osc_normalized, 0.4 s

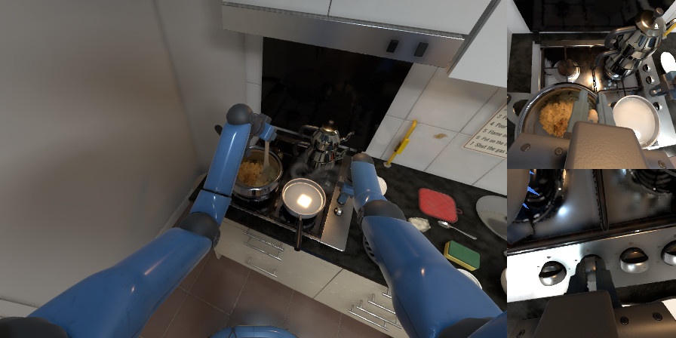R 637 -384 87, -1 1 -100, 91 -41 -1, 16. L 727 -61 365, 52 -44 -74, -64 -77 1, 14. Base. Head 0 50. Camera 107 1 911, 64 0 -77, 0 -100 0

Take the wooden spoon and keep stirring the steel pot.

[0.000, 0.000, 0.000, 0.000, 0.000, 0.000, 0.99, 0.000, 0.000, 0.000, 0.000, 0.000, 0.000, 1.00, 0.000, 0.000, 0.000, 0.000, 0.000]
